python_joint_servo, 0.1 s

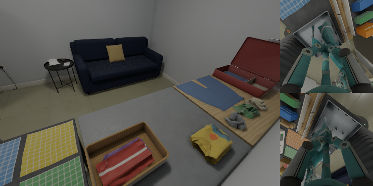R joints 108 25 -97 103 -110 98 46, 495 -67 1125, 12 7 -99, -99 0 -12, 0, tips 0 -6 147, 7 4 148, -8 4 148. L joints 102 29 -89 105 -118 107 43, 493 87 1125, 12 -7 -99, 99 2 12, 1, tips 0 6 147, 8 -6 148, -8 -7 148. Torso joints 438. Base. Camera 968 852 1492, -65 46 -61, 52 85 8
right.servo_j([1.887, 0.442, -1.692, 1.802, -1.924, 1.719, 0.811])
right.gripper.move(0.000)
right.move_thumb(0.000, -0.006, 0.147)
right.move_index(0.007, 0.004, 0.148)
right.move_middle(-0.008, 0.004, 0.148)
left.servo_j([1.787, 0.504, -1.551, 1.834, -2.056, 1.870, 0.754])
left.gripper.move(0.001)
left.move_thumb(0.000, 0.006, 0.147)
left.move_index(0.008, -0.006, 0.148)
left.move_middle(-0.008, -0.007, 0.148)
torso.move(0.438)
base.move(0.000, 0.000, 0.000)

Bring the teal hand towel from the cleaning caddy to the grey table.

right.servo_j([1.886, 0.443, -1.692, 1.803, -1.924, 1.718, 0.812])
right.gripper.move(0.050)
right.move_thumb(0.000, 0.025, 0.123)
right.move_index(-0.031, -0.018, 0.111)
right.move_middle(0.032, -0.019, 0.109)
left.gripper.move(0.046)
left.move_thumb(0.000, -0.026, 0.123)
left.move_index(-0.030, 0.017, 0.111)
left.move_middle(0.029, 0.016, 0.111)
